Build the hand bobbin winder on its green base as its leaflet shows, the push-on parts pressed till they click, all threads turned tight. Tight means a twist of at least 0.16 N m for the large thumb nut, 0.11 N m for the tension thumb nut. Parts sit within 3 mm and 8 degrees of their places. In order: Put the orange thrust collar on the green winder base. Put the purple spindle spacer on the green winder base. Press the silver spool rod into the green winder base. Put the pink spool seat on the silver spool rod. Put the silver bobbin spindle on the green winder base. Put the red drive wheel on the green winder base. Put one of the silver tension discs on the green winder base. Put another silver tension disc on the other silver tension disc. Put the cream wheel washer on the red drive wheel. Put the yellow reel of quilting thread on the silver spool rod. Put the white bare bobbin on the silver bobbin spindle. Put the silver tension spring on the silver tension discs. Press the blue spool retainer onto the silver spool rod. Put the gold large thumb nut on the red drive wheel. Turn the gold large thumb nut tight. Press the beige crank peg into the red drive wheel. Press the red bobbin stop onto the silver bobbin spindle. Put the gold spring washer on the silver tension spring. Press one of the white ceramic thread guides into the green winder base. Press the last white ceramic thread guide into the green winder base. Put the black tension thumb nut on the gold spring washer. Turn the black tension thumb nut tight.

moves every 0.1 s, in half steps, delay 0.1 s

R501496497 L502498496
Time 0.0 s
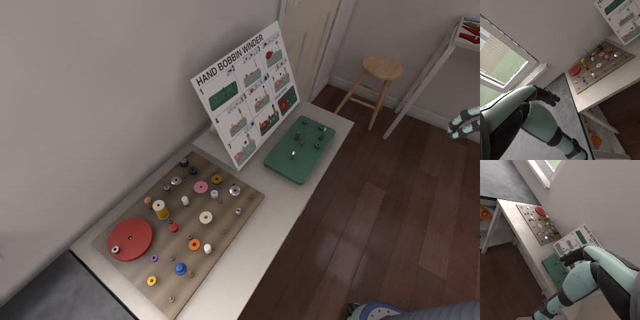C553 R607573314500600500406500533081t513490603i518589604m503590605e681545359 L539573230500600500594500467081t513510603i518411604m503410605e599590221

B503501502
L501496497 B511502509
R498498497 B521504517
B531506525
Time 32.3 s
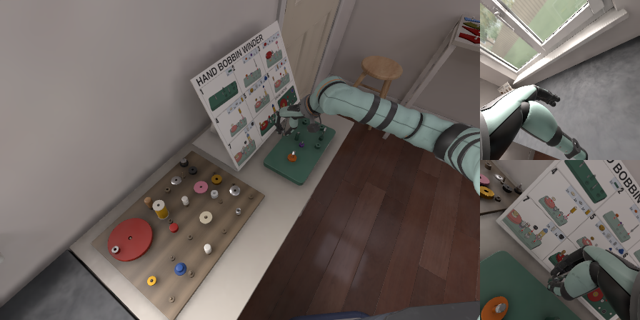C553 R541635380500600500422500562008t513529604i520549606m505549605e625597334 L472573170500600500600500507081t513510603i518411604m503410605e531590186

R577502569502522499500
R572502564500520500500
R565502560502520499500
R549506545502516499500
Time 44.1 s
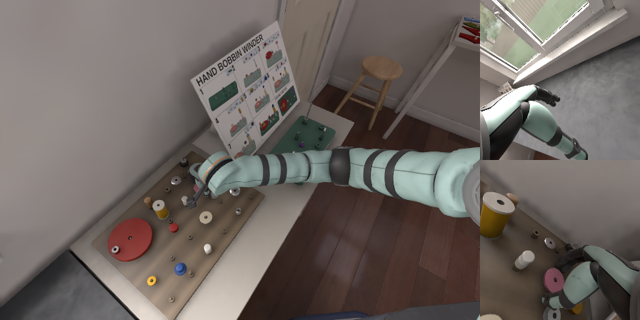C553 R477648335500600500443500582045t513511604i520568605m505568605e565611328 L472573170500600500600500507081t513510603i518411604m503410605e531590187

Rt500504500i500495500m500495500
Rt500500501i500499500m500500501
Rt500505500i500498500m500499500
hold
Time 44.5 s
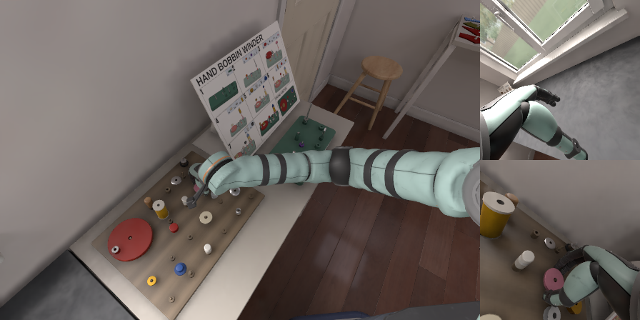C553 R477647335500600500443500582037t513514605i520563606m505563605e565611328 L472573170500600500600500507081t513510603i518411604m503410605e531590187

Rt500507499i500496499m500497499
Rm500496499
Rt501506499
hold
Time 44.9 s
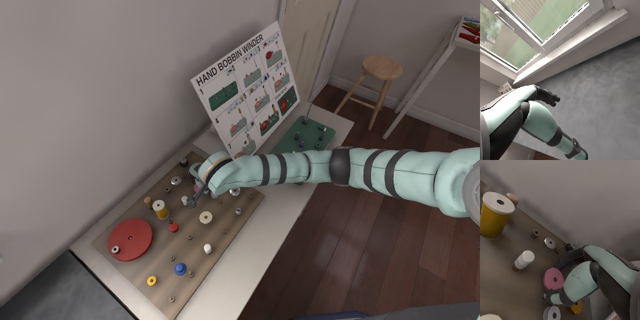C553 R477647335500600500443500582035t512515605i520563605m505563605e565611328 L472573170500600500600500507081t513510603i518411604m503410605e531590187

R502490499
R502480499
R504462500500502500500
R511440498
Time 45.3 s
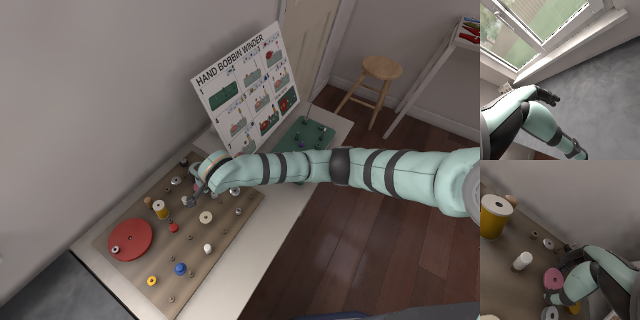C553 R477646335500600500443500582035t513515605i520563605m505562605e564611328 L472573170500600500600500507081t513510603i518411604m503410605e531590187

R533436504500502500500
R567446516500504500500e546496520
R591460528500506500500e570496524
R598472538500508500500e580494523
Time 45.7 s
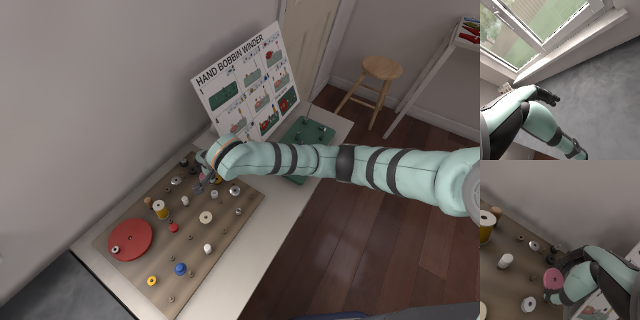C553 R485634337500600500445500583035t513515605i520563605m505562605e570610331 L472574170501600500600499507081t513510603i518411604m503410605e531590187

R598478545499508498500
R595480551501506497500
R590480559501506497500
R587480563
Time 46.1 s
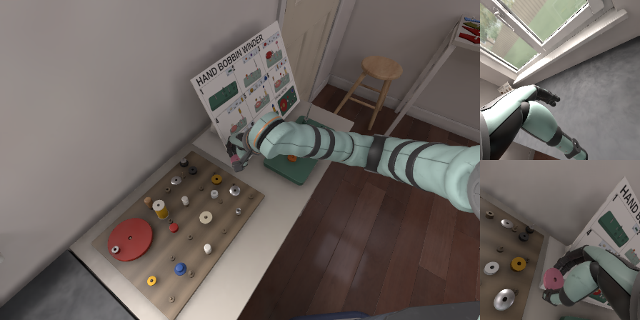C553 R505629347499600500449500586035t513515605i520563605m505562605e589608336 L472573170500600500600500507081t513510603i518411604m503410605e531590186

R587480565502504499500
R583478567
R581478568
R581480571
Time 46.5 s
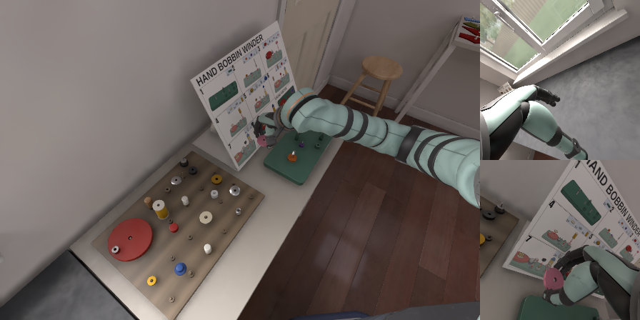C553 R524625363500600500451500587035t513515605i520563605m505562605e607602338 L472573170500600500600500507081t513510603i518411604m503410605e531590186

R579480572
R579480572
R579480572500500500500
R578480570500498500500
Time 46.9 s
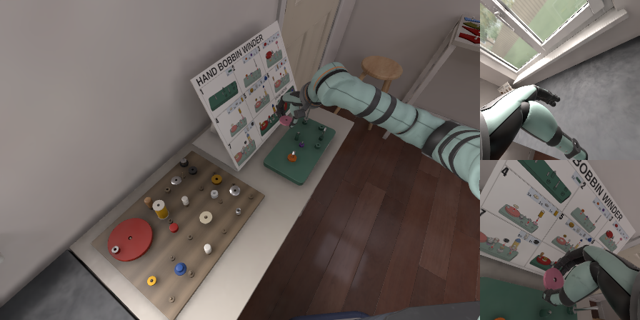C553 R541621380500600500451500587035t513515605i520563605m505562605e621597336 L472573170500600500600500507081t513510603i518411604m503410605e531590186

R577484569502496499500
R573492566
R559502554502498499500e509502492
R541514534
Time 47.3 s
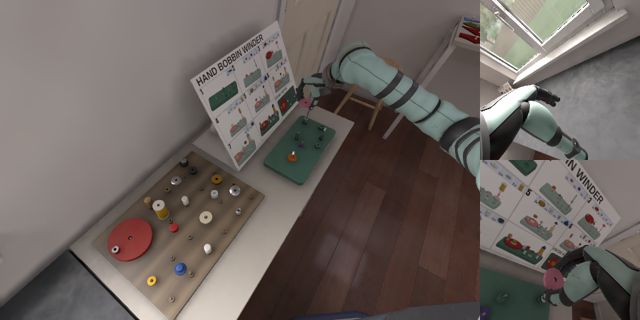C553 R557619396500600500449500586035t513515605i520563605m505562605e628593335 L472573170500600500600500507081t513510603i518411604m503410605e531590186

R522516517
hold
R503500498t501507499i499496500m500498500
hold
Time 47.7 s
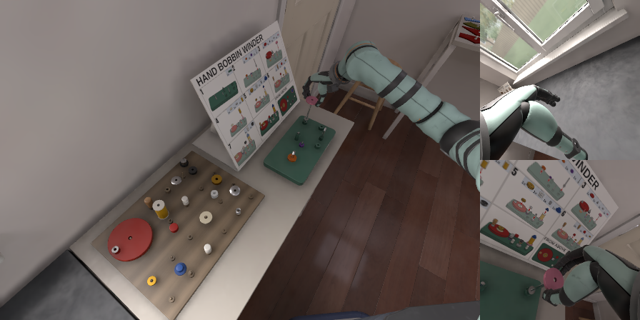C553 R562622402500600500448500586035t513515605i520563605m505562605e628594334 L472573170500600500600500507081t513510603i518411604m503410605e531590186

hold
R502498499
R502500499497500499500
R502502499
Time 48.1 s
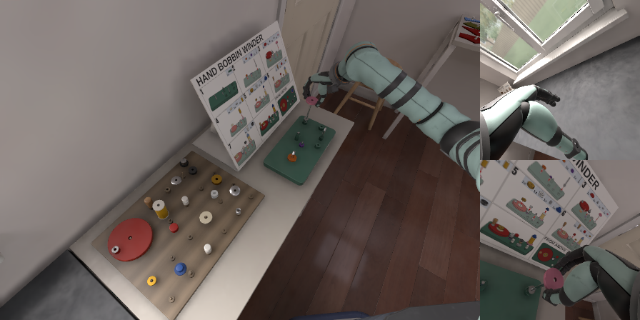C553 R562622402500600500448500586035t513515605i520563606m505563606e628595333 L472573170500600500600500507081t513510603i518411604m503410605e531590186

R502504499497500499500
R503504498
R503504498
hold
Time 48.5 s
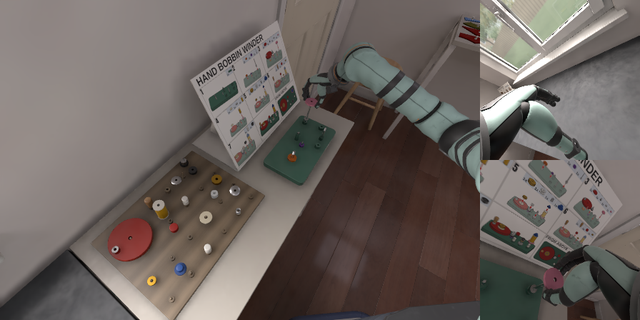C553 R562623402501600498448502586035t513515605i520563606m505563606e628595334 L472573170500600500600500507081t513510603i518411604m503410605e531590186

hold
hold
R501510497
R501522497
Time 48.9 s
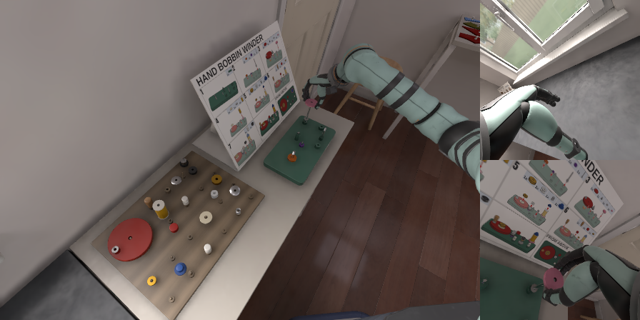C553 R563624402501600498448502586035t513515605i520563606m505563606e627595334 L472573170500600500600500507081t513510603i518411604m503410605e531590186

R502526499
R502526499
R502528499
R503528498
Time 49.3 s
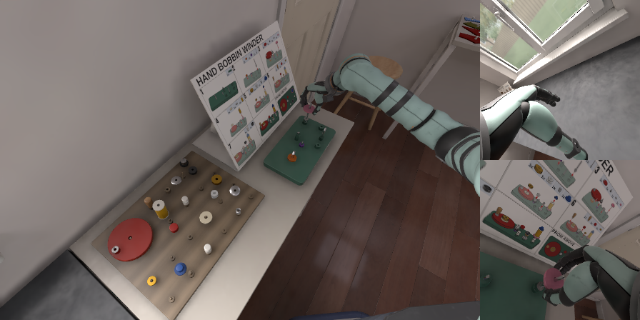C553 R562631402501600498448502586035t513515605i520563606m505563606e627598332 L472573170500600500600500507081t513510603i518411604m503410605e531590186

R502528496
R501526497
R502524499
R502522499
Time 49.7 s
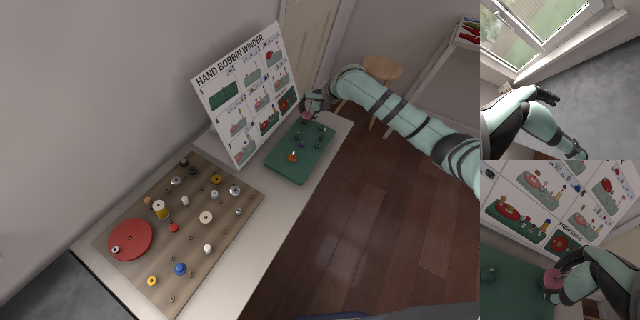C553 R562638402501600498448502586035t513515605i520563606m505563606e626601330 L472573170500600500600500507081t513510603i518411604m503410605e531590186

R501512497
hold
Rt499507499
hold
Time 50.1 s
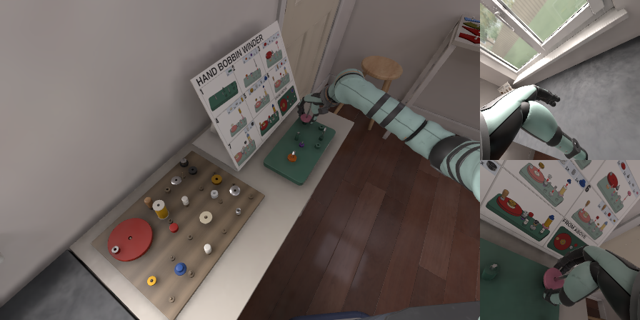C553 R562641401501600498448502586035t513515605i520563606m505563606e625602329 L472573170500600500600500507081t513510603i518411604m503410605e531590186

Rt500505499i500497499
R503496498t501502500i500499500m500499500
Rt501500500i500501500m500501500
R502494499t501499500i500502500m500502500
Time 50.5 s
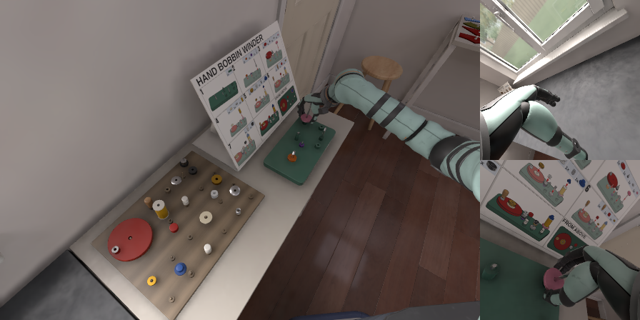C553 R563641401501600498448502586036t513515605i520563606m505563606e625602329 L472573170500600500600500507081t513510603i518411604m503410605e531590186

R501490497t500498500i500502500m500502500
R494476490500498500500t500497500i500502500m500503500
R483464475500496500500t500495500i500505500m500505500
R463462452500492500500e502500499
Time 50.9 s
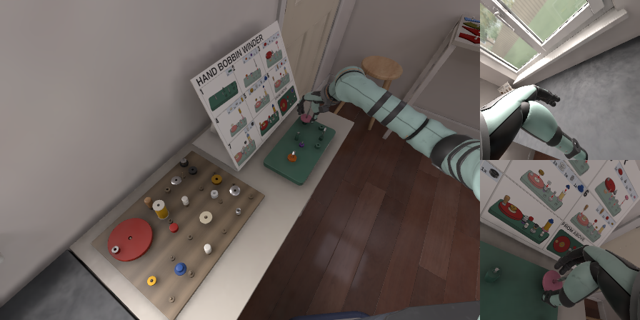C553 R561638400501600498448502585041t513512605i520566606m505566606e625602330 L472573170500600500600500507081t513510603i518411604m503410605e531590186

R444466431500486500500t500498500i500503500e496506498
R436476422501486502500e492510498
R434484418500486500500e486512499
R433490416498488501500
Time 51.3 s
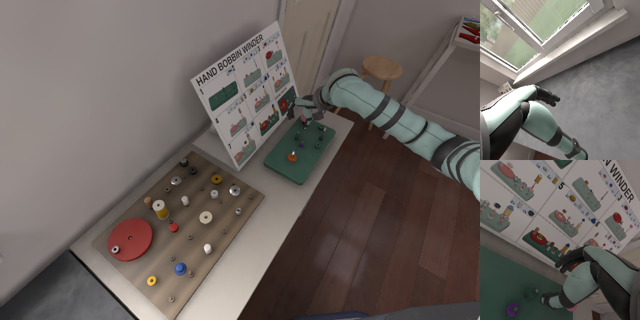C553 R549632385501600499440501580048t513509605i520570606m505569606e625602329 L472574170500600500600500507081t513510603i518411604m503410605e531590186

R433494416498488501500
R433498416500490500500
R432498415498492501500
R433498416
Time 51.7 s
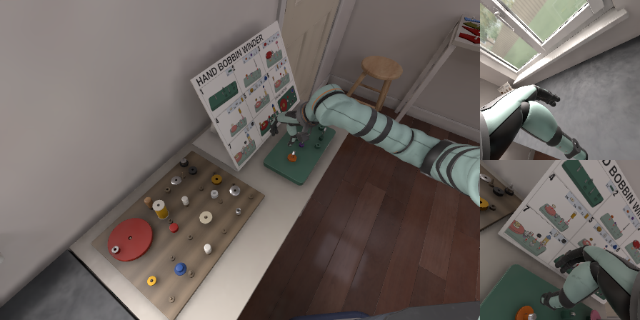C553 R534632366501600499434501575048t513509605i520570606m505569606e620606329 L472573170500600500600500507081t513510603i518411604m503410605e531590186

R434500418500498500500
R429500418e430534495
R425500423499502503500
R419500432499506503500
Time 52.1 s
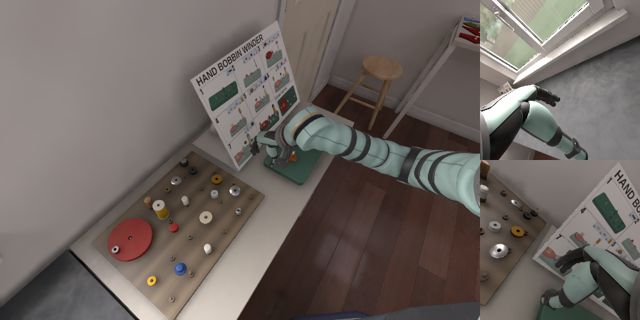C553 R519632348501600500433501574048t513509605i520570606m505569606e607612329 L472573170500600500600500507081t513510603i518411604m503410605e531590186

R414500444500508500500
R408502461500510500500
R401502481501512502500
R401500509501514502500
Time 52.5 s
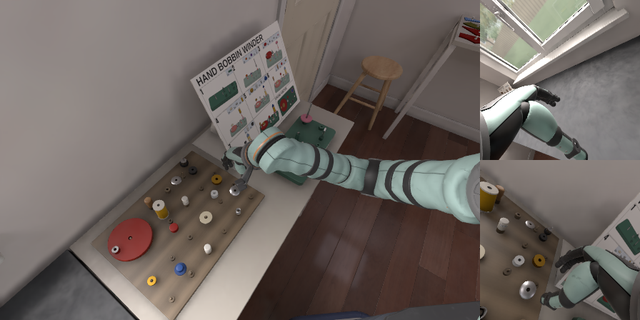C553 R499634337501600500439501579048t513509605i520570606m505569606e585618324 L472573170500600500600500507081t513510603i518411604m503410605e531590186

R406500534501516502500
R414500550501518502500e415464510
R421500560499518503500e422458513
R427500561502518503500e424456509
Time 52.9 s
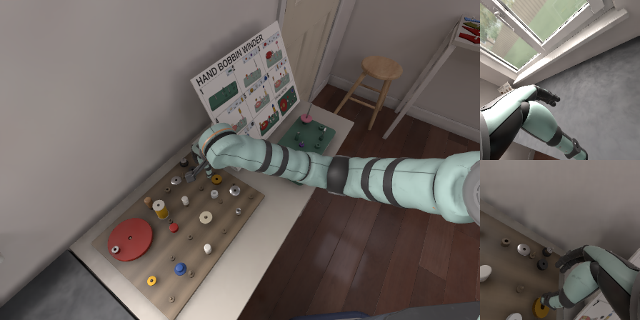C553 R477635344501600500450501586048t513509605i520570606m505569606e563614323 L472573170500600500600500507081t513510603i518411604m503410605e531590186

R433502555502518503500e429454504
R449504544502514503500i500499500
R467506531502510503500
R487504517
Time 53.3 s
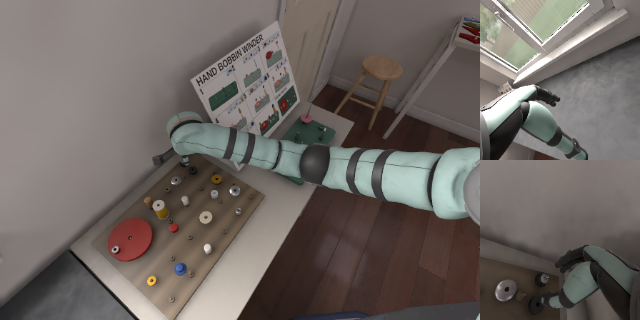C553 R463636355501600500460501592047t513509605i520569606m505569606e547604323 L472574170500600500600500507081t513510603i518411604m503410605e531590186

hold
hold
hold
Rt500503500i500497500m500497500
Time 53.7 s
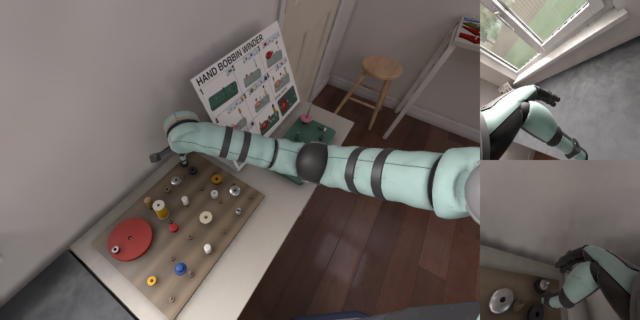C553 R462637356500600500462500592047t513509605i520569606m505569606e545603323 L472573170500600500600500507081t513510603i518411604m503410605e531590187

R501498497t500505500i500495500m500494500
R501500497i500495500
Rt500505500i500495500m500494500
R503498498t500504500i500495500m500495500
